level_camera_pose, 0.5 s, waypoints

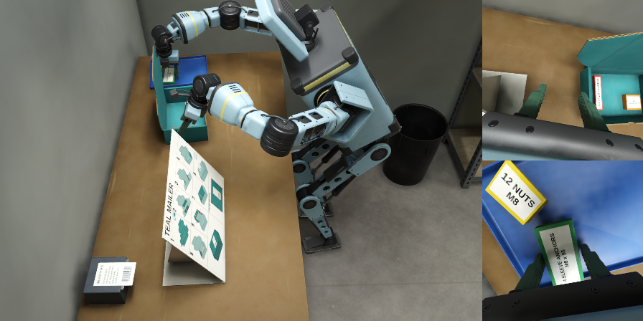R -371 1298 1727, 0 100 3, 100 0 1, 61. L -248 1139 1231, -50 87 5, 8 -2 100, 56. Base. Camera 1323, -3 74 68, 100 4 0
R407825682500600503600500501061 L438785558450587505508498600056 B500500500

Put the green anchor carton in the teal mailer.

R407825682500600503600500501054
